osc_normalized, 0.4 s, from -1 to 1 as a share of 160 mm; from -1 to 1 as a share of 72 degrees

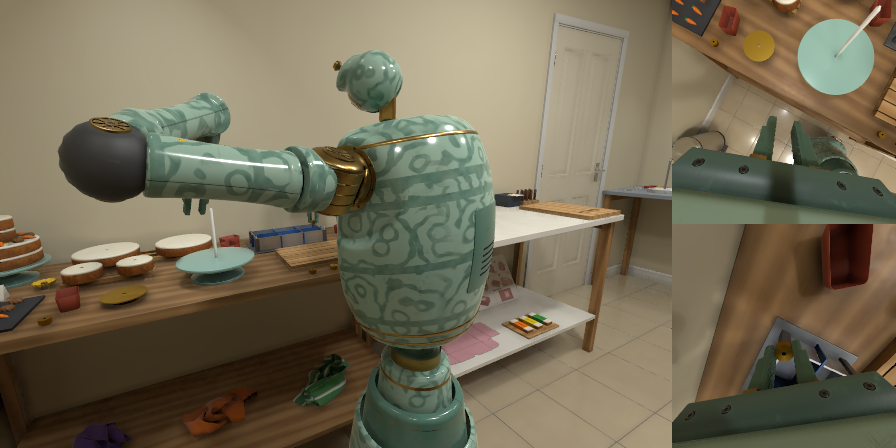R 645 -393 922, 1 1 -100, -98 -18 -1, 24. L 412 305 1107, 40 0 -92, -24 -97 -10, 22. Base. Camera -253 689 1222, 57 -79 -22, -82 -58 -3

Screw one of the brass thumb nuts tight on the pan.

[0.003, 0.002, 0.001, 0.001, 0.004, -0.112, 1.00, 0.000, 0.000, 0.000, 0.000, 0.000, 0.000, 0.61, 0.000, 0.000, 0.000]
